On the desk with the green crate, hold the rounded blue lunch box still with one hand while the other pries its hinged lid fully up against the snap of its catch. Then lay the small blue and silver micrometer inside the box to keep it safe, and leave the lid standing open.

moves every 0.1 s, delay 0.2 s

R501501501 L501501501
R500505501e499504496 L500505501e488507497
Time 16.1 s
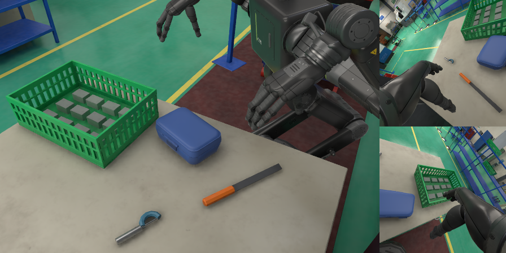C541 R488605478500600500403500475096t515488623i521606624m504606625r487607622l472604602e489567560 L543607381500600500597500524096t515512623i521394624m504394625r487393622l472396602e621614382

R499513501500500499500e493516495 L499512501e477523493
R498521501e489526494 L498519500500500499500e469535491
R498521501e490526493 L498520500e467536491
R501514501500500501500e493518493 L501513501500500500500e470529492
R503503502e498506495 L503503502499500501500e477515494
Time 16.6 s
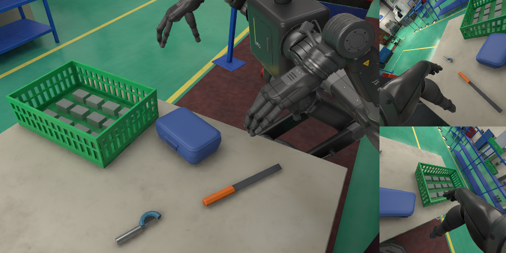C541 R487612478501600500403501475096t515488623i521606624m504606625r487607622l472604602e485577559 L542614381501600501597499524096t515512623i521394624m504394625r487393622l472396602e612628380

R504497502 Le486503496
hold
L501501502
R499502501
hold
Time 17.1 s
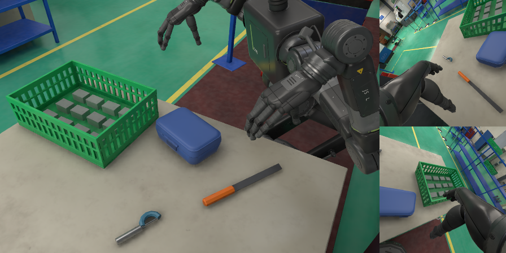C541 R488612478500600500403500475096t515488623i521606624m504606625r487607622l472604602e484579557 L543614381500600500597500525096t515512623i521394624m504394625r487393622l472396602e605633378

Lt500504499i500495498m500498499
Lt498512494i500491495m500491495r500495497l500498499
Lt501519489i500480487m500483489r500487492l499491494
Lt502519486i500480485m500482487r500483489l499487490
Lt500513489i500485488r500483487l498482484
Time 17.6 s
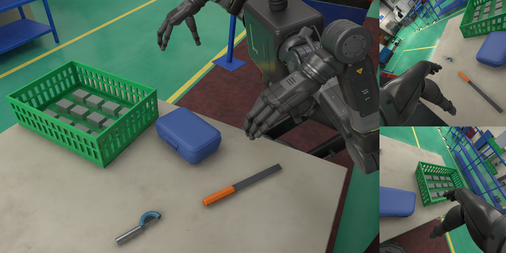C541 R488612478500600500403500475096t515488623i521606624m504606625r487607622l472604602e484580558 L543614381501600500597500525096t514523618i521385620m504385620r487388619l472393601e605633378

Lt500507493i500493492m500491492
Lt497502497i500498497m500495496r500493494
Lt499501499l499496495
Rt501500500i500501500 Lt500500499l499498497
Rt520512503i501507497m500504500r500501500
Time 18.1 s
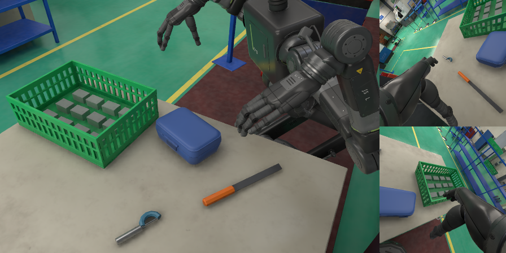C541 R488612478500600500403500475096t515488623i521606624m504606625r487607622l472604602e484580558 L543614381501600500597500524096t514536607i521371607m504370608r487370605l470376585e605633378

Rt550542495i502517492m500514497r499509497l499502499
Rt559572477i504532479m500534488r498516493l495508495
Rt535589458i505530478m500534485r496530483l491514489
Rt494579456m501528482l490515486
Rr497520484l493510490
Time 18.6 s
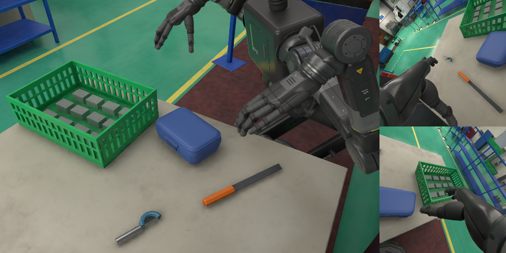C541 R488612478500600500403500475065t580555603i525632609m504637616r485625614l467611598e484580558 L543614381501600500597500525096t515536606i521371607m504370608r487370605l470377586e605633378

Rt482519490m500508493
Rt493505498i499493504m500499501r499503496
Rt501499501i498471511m500478513r501488508l500499501
Rt503496503i497451507m500451515r503464515l503480511
Rt505495504i498455498m500443503r504448508l506460510
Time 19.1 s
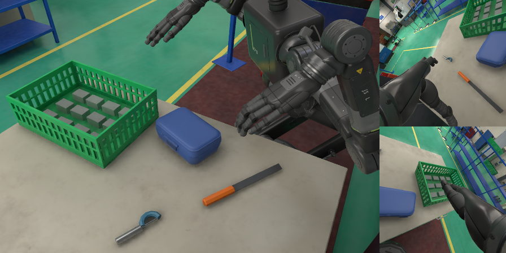C541 R488612478500600500403500475020t560601576i525628609m504645610r483640602l461621588e484580558 L543614381501600500597500525096t515536606i521371607m504370608r487370605l470377586e605633378

Rt503496502m500460496r503454499l506456502
Rt503497501r501470492l504469492
Ri500495497m500493496l502486493
Rl501495496
R500502500i500498498 L499501502501500501500
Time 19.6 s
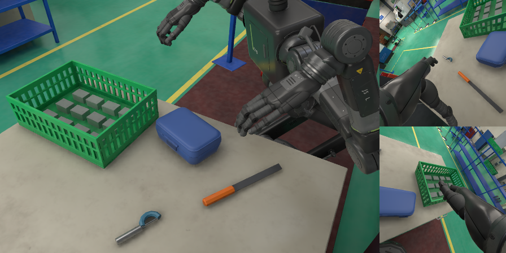C541 R488612478500600500403500475000t564596579i523583607m505587613r487580606l468570592e484580558 L543614381501600500597500525096t515536606i521371607m504370608r487370605l470377586e605633378

R499507494500497499500e502496498 L491504506504500501500
R498514487500494496500e503495496 L481508511508500502500
R495522479500491494500e499504491 L470512517512499503500
R493528473500489493500 L462516521515499505500
R493531470500488492500 L458517523516499505500
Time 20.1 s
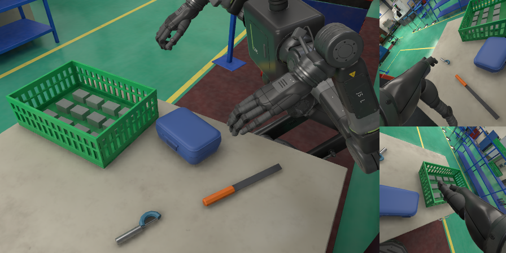C541 R487617473505600501405505468000t565595580i523581605m504585611r486578606l468569591e484580556 L535617385498599510597500525096t515536606i521371607m504370608r487370605l470377586e605633378

R493531470499488492500 L457517523517499505500
R493530471499488492500 L458517523517499506500
R494530470499488492500 L458517524517499506500
R494530470499488492500 L461519524517498506500
R494531470499488492500 L466523524518498506500
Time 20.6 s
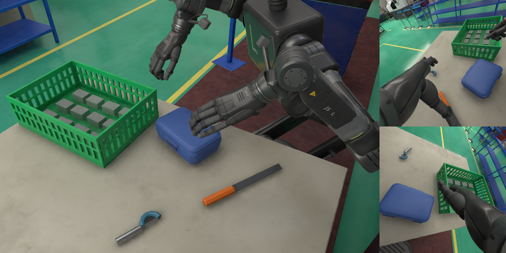C541 R484631458518598503415517451000t565595580i523581605m504585611r486578606l468569591e481591548 L515625396490593536597500526096t515536606i521371607m504370608r487370605l470377586e605630378

R494531470500488492500e504518474 L477528524518499506500e504503502
R494531469500488492500e508512472 L486532524517499506500e508514504
R494530469499488493500e510513470 L498538524517498506500
R494530470499488493500e512521466 L506543525518499506500
R495530470499488492500e516524462 L511545525518499505500
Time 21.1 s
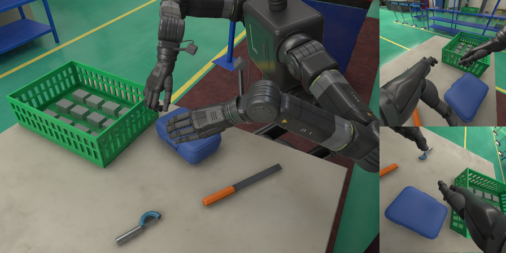C541 R480648440532594510433530432000t565595580i523581605m504585611r486578606l468569591e483604532 L501640411481574564596500528096t515536606i521371607m504370608r487370605l470377586e607634379

R495529472500489492500 L512542523516499504500
R497518484499493496500 L508526514510499503500
R500506495 L503509506
hold
hold
